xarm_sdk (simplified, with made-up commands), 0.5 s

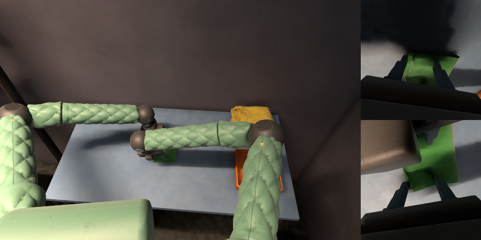R 640 167 23, 28 -17 -94, 23 -94 24, 60. L 720 188 23, 0 -25 -97, 26 -94 24, 59. Base. Camera 58 -144 1097, 60 20 -77, 30 -95 -1
right.set_servo_cartesian([639.8, 167.3, 23.5, 165.7, -12.9, 16.8])
right.set_gripper_position(467)
left.set_servo_cartesian([720.0, 187.9, 22.6, 165.9, 3.8, 14.4])
left.set_gripper_position(454)
base.move(0.0, 0.0, 0.0)

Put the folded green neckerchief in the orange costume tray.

right.set_servo_cartesian([640.6, 162.8, 28.2, 165.6, -12.8, 16.8])
left.set_servo_cartesian([721.2, 184.9, 27.2, 165.9, 3.8, 14.4])
